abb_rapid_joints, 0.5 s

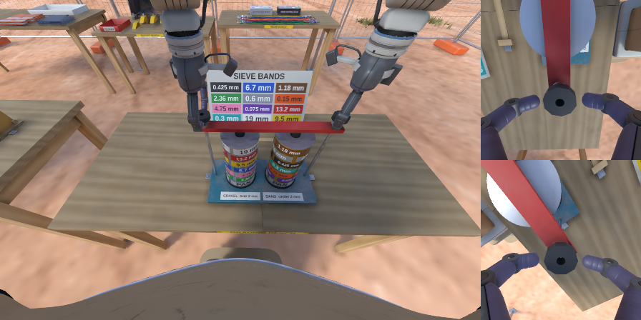R joints 144 17 -136 93 -62 48 -167, 419 -241 288, 0 -1 -100, 81 -59 1, 51, tips 0 -34 132, 0 33 132. L joints 135 -2 -119 76 -73 48 164, 418 100 287, 1 1 -100, -100 0 -1, 50, tips 0 33 131, 0 -33 132. Torso joints 471. Base. Camera 99 0 547, 59 1 -80, 2 -100 0
T_ROB_R: MoveAbsJ [144.2,16.6,-136.3,92.6,-61.9,47.9,-166.6], vmax, fine, tool0;
T_ROB_R: g_MoveTo 51.0;
T_ROB_R: Set_thumb [0.0,-34.2,131.8];
T_ROB_R: Set_index [0.0,33.4,131.7];
T_ROB_L: MoveAbsJ [135.0,-1.7,-119.4,76.3,-72.7,48.3,164.0], vmax, fine, tool0;
T_ROB_L: g_MoveTo 49.8;
T_ROB_L: Set_thumb [0.0,33.4,131.3];
T_ROB_L: Set_index [0.0,-33.1,132.0];
Set_torso [471.0];
Set_base [0.0,0.0,0.0];

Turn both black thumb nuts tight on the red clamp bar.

T_ROB_R: MoveAbsJ [143.6,16.9,-136.1,93.0,-61.6,47.1,-165.8], vmax, fine, tool0;
T_ROB_R: g_MoveTo 43.0;
T_ROB_R: Set_thumb [0.0,-28.2,129.8];
T_ROB_R: Set_index [0.0,27.4,130.7];
T_ROB_L: MoveAbsJ [134.4,-1.4,-119.2,76.8,-72.4,47.6,163.9], vmax, fine, tool0;
T_ROB_L: g_MoveTo 43.2;
T_ROB_L: Set_thumb [0.0,28.4,130.3];
T_ROB_L: Set_index [0.0,-28.0,131.0];
Set_base [-0.1,0.0,0.0];
